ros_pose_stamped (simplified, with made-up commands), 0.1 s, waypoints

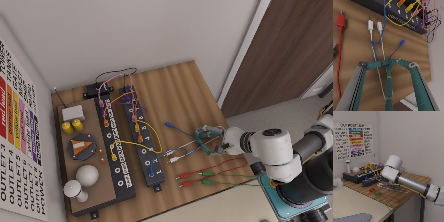R 497 -250 19, 38 -55 -74, -50 -80 34, 0, tips 0 -4 200, 4 4 200, -4 5 200. Base. Camera 756 39 802, -20 -47 -86, -95 32 5
pose: {position: {x: 0.4969, y: -0.2497, z: 0.0192}, orientation: {x: 0.910, y: -0.203, z: 0.265, w: 0.245}}
gripper: {position: 0.0000}
thumb: {thumb_x: 0.0000, thumb_y: -0.0035, thumb_z: 0.2005}
index: {index_x: 0.0035, index_y: 0.0036, index_z: 0.2003}
middle: {middle_x: -0.0038, middle_y: 0.0046, middle_z: 0.2001}
base: {forward: 0.0000, left: 0.0000, turn_left: 0.000}

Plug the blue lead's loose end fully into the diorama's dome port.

pose: {position: {x: 0.4963, y: -0.2491, z: 0.0173}, orientation: {x: 0.911, y: -0.203, z: 0.263, w: 0.244}}
thumb: {thumb_x: 0.0000, thumb_y: -0.0046, thumb_z: 0.1975}
index: {index_x: 0.0025, index_y: 0.0016, index_z: 0.1968}
middle: {middle_x: -0.0023, middle_y: 0.0016, middle_z: 0.1966}
base: {forward: 0.0000, left: 0.0005, turn_left: 0.000}
